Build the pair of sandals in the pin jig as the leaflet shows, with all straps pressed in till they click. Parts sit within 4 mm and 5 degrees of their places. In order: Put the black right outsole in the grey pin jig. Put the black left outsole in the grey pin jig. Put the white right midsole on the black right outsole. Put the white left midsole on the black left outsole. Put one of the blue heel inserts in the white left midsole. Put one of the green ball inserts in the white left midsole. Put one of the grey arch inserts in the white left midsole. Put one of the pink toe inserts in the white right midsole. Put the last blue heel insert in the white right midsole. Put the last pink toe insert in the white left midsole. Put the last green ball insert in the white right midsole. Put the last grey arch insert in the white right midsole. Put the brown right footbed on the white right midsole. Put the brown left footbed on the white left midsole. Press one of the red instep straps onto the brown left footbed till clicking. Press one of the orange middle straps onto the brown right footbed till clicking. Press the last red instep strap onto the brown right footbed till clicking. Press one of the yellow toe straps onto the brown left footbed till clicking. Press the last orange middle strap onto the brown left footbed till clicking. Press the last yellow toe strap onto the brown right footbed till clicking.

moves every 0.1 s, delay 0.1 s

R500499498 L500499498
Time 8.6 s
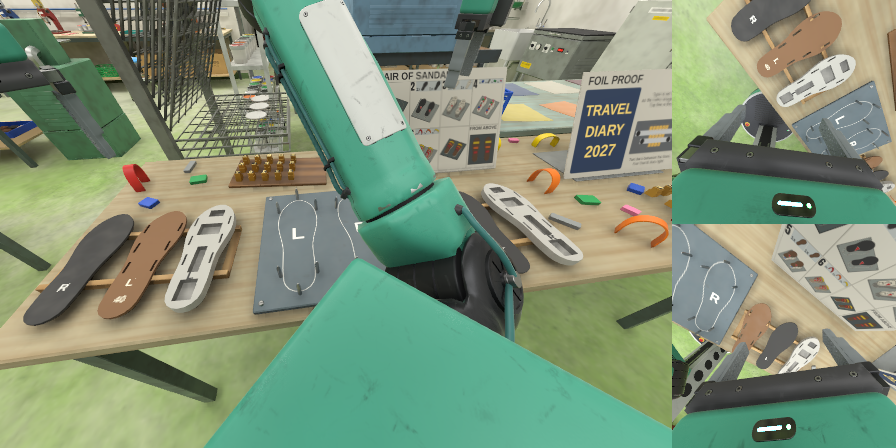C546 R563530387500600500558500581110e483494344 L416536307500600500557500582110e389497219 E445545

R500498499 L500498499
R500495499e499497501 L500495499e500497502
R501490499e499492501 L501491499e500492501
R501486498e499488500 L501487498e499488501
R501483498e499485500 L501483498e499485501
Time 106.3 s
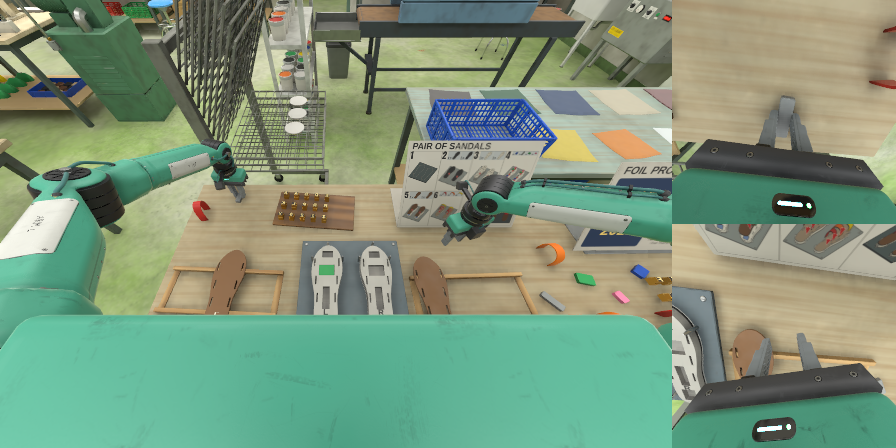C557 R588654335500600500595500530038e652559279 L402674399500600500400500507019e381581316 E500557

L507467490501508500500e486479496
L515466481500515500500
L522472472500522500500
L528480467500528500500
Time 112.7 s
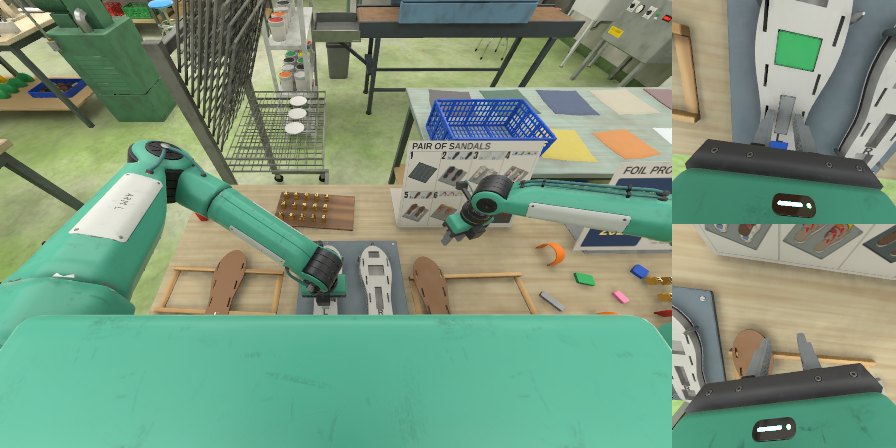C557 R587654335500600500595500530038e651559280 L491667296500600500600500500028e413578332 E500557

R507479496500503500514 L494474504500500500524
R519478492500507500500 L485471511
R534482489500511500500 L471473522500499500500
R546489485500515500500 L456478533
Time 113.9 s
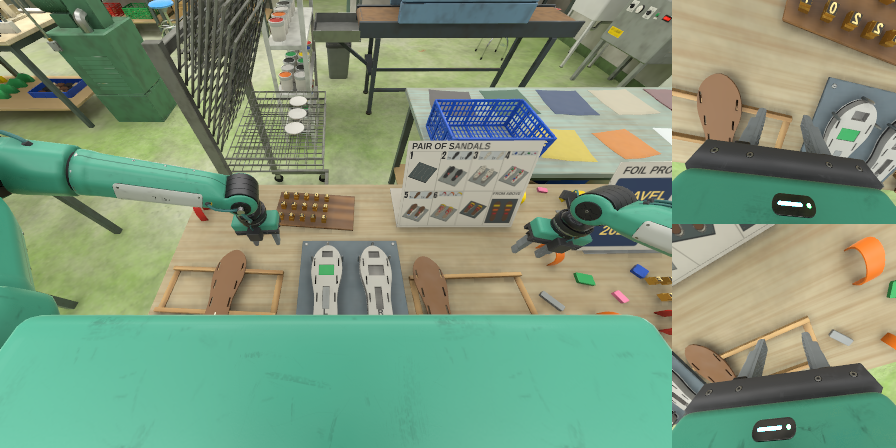C557 R637647321499600500596501474052e661556238 L444649335501600500600499504052e365552308 E500557

R556504483500518499500 L444497545500498500500e486495483
R556504483500518500500 L444500545
R555504483500519500500 L450504540501499501500
R556504483500519499500 L458509532501499501500
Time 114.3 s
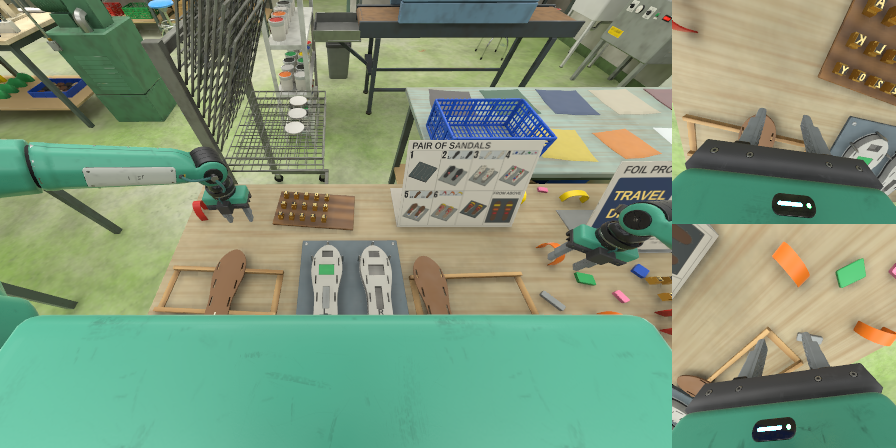C557 R661648314499600500586501449052e660557228 L421647354501600499600499507052e357550300 E500557

R556504483500519499500 L471514522
R556504483500518500500 L484515512
R557505483500519500500 L493511505
R555507483500518499500
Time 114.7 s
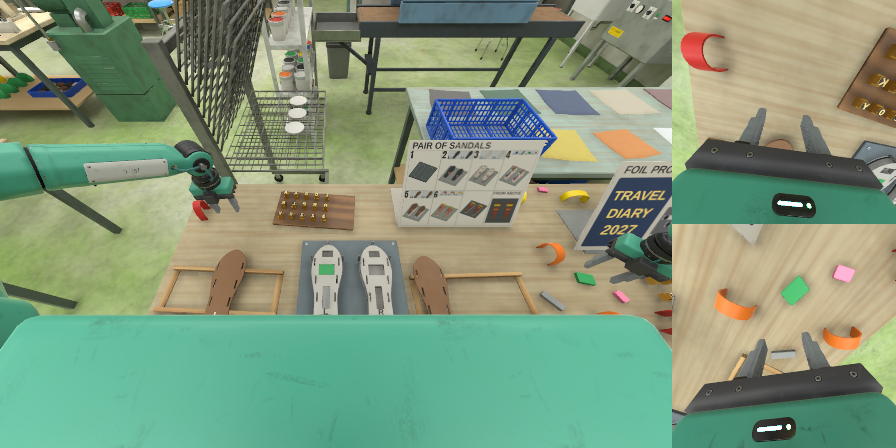C557 R685650307499600500568501427052e660556226 L408652364500600500600500507052e357553299 E500557

R552510483500518499500
R549514484500517499500
R541518488500514499500 L499500499
R527522492500509499500
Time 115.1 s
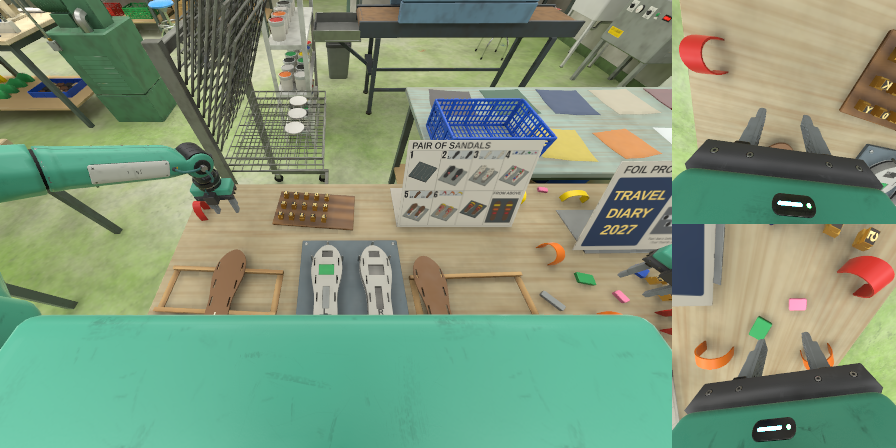C557 R707655301499600500547500412052e661556233 L407653365500600500600500507052e357553300 E500557

R514522495500504499500
R505518497
R500511499
hold
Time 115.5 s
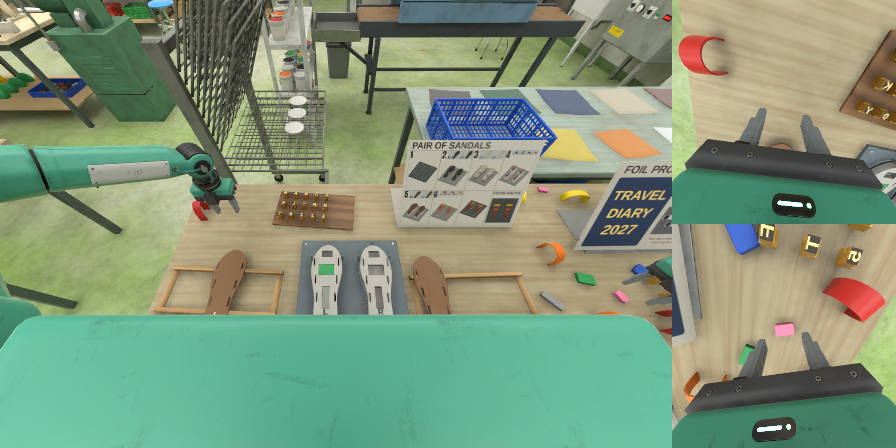C557 R716664298500600500539500408052e661558242 L407653365500600500600500507052e357553300 E500557

hold
R499498499500501500500
hold
hold
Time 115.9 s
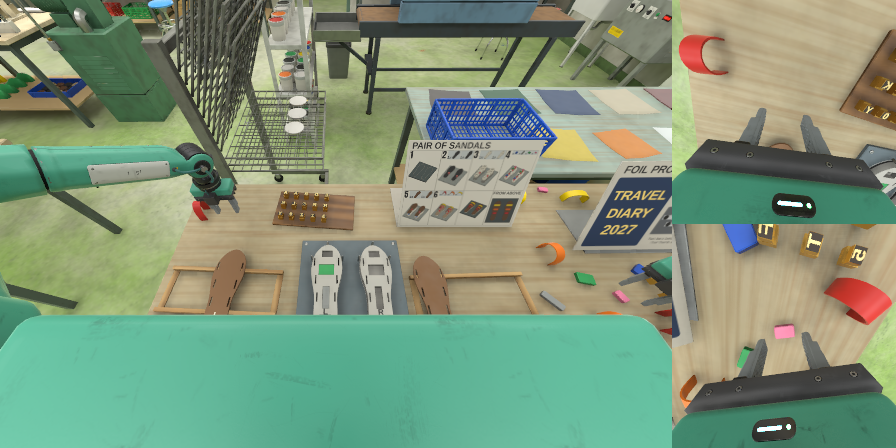C557 R716666299500600500539500408052e661558243 L407653365500600500600500507052e357553300 E500557

hold
hold
R498498499
hold
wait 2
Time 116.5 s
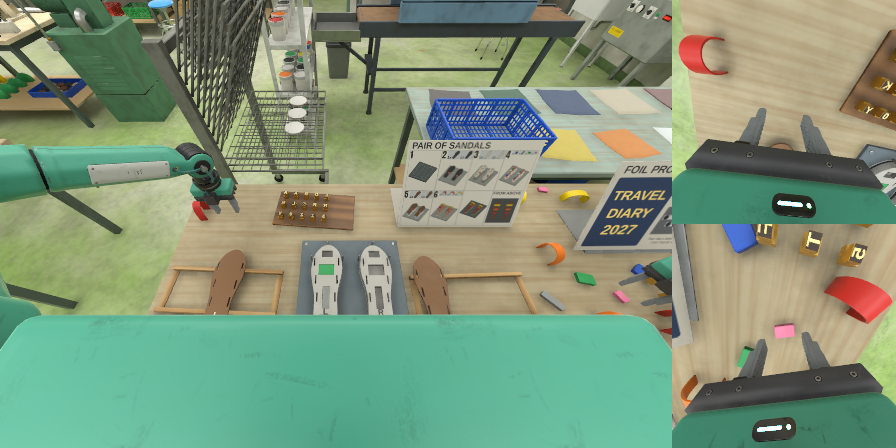C557 R715666299500600500538500408052e661558243 L407653365500600500600500507052e357553300 E500557

R499504499500501500500
R500510499500503500500
R500515499
R500515499500502500500
R499512499
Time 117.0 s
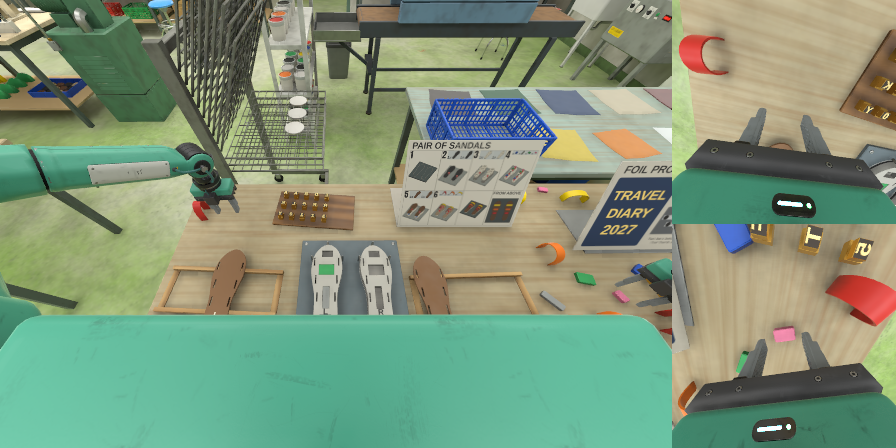C557 R715670299500600500536500407052e660560247 L407653365500600500600500507052e357553300 E500557

R499507499
R499502499
hold
hold
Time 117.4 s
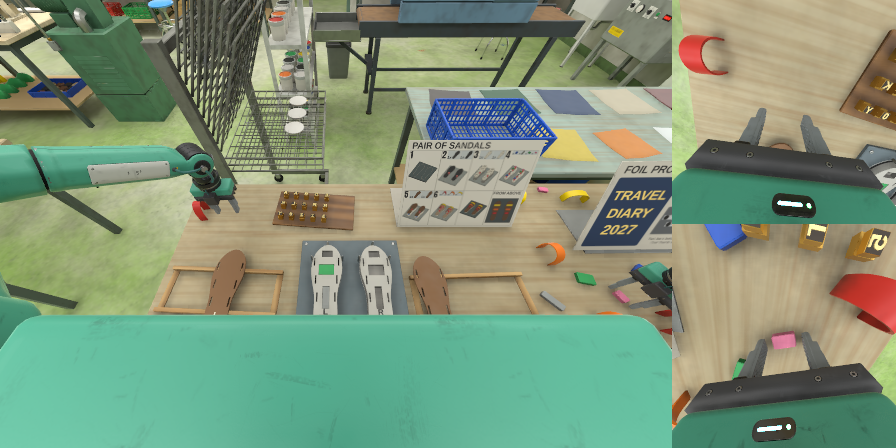C557 R715674298500600500535500406052e660561250 L407653365500600500600500507052e357553300 E500557

R499499500501500499477
hold
R499498499500500500500
hold
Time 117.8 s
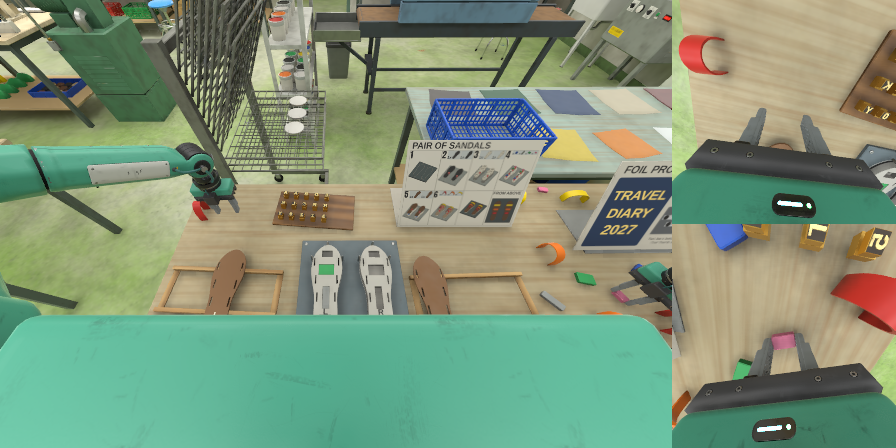C557 R715674299500600500535500406033e660561249 L407653365500600500600500507052e357553300 E500557

hold
hold
R499488499
R495477499
R483469501500497500500
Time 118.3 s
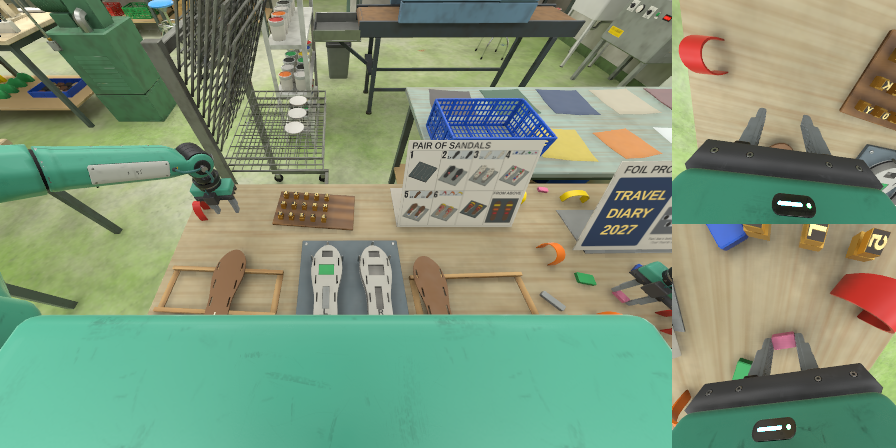C557 R715672298500600500535500406033e660561248 L407653365500600500600500507052e357553300 E500557

R468467504500494500500
R452472507500491500500
R441479509500489501500
R436487510500488501500
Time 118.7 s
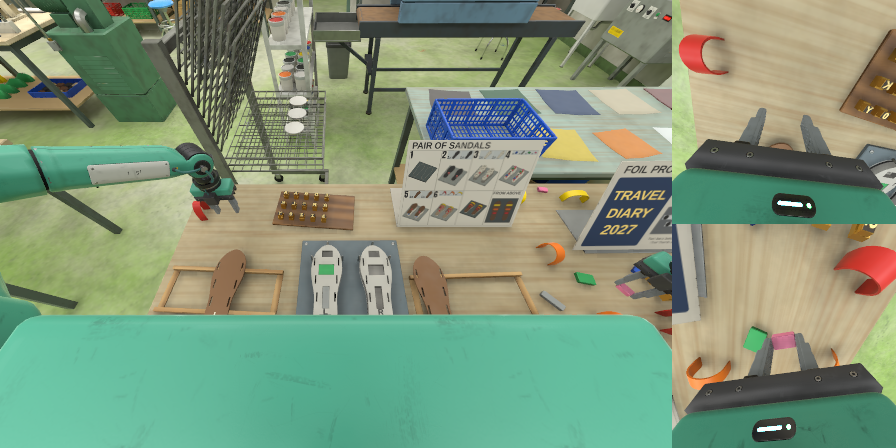C557 R703660301501600500542500409033e661556233 L407653365500600500600500507052e357553300 E500557

R435493511500488501500
R434496510500488500500
R434497510500488500500
R434496510500488501500
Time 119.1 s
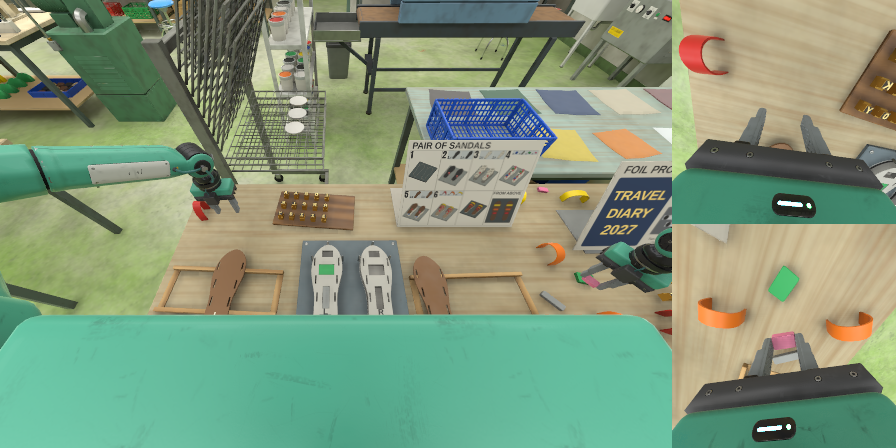C557 R677657305501600500557500418033e660554226 L407653365500600500600500507052e357553300 E500557

R435497510499488501500
R434497511500488501500
R435497510500488501500
R436496510500488500500
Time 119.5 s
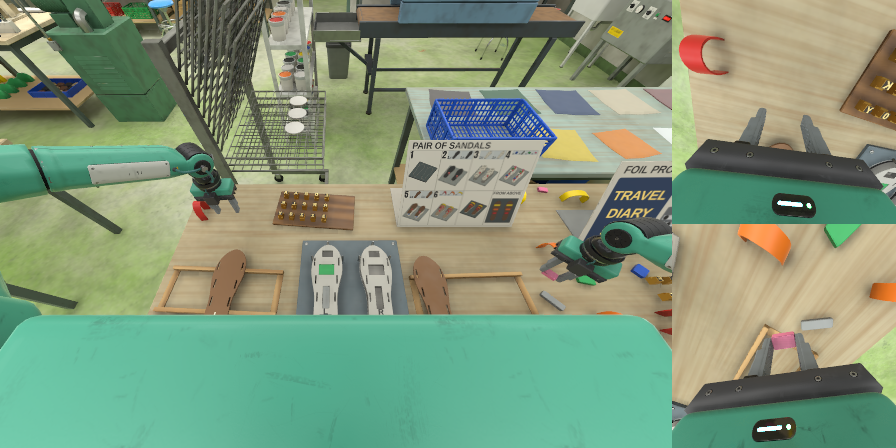C557 R649656310500600500571500430033e661554230 L407653365500600500600500507052e357553300 E500557

R435496510500488500500
R435497510500488501500
R434497510500488501500e499509542
R436497511500488500500e496509547
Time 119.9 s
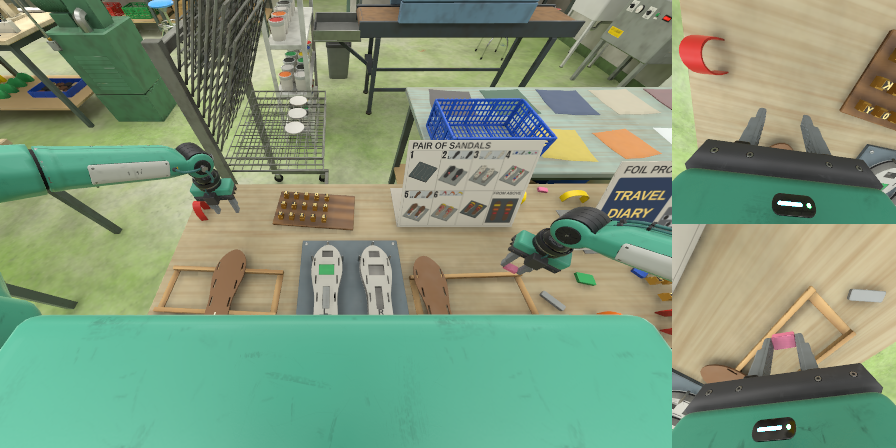C557 R622654315500600500582500443033e661557241 L407653365500600500600500507052e357553300 E500557

R436496511500488500500e493509551
R435497510500488500500e489511555
R435496510500488500500e483511560
R434496510500487500500e479511562
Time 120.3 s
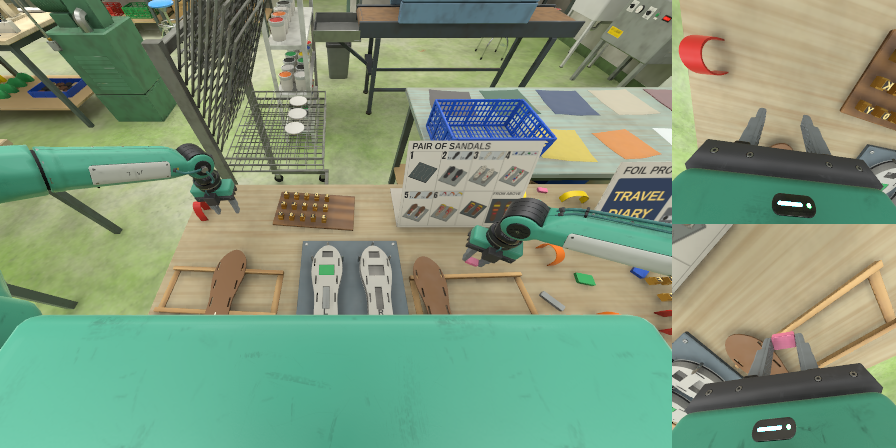C557 R595654319500600500591500458033e658561261 L407654365500600500600500507052e358554300 E500557

R436496510500488501500e474512560
R435497510500488501500e468513561
R436497510500488501500e462512560
R435498510500488500500e456512560
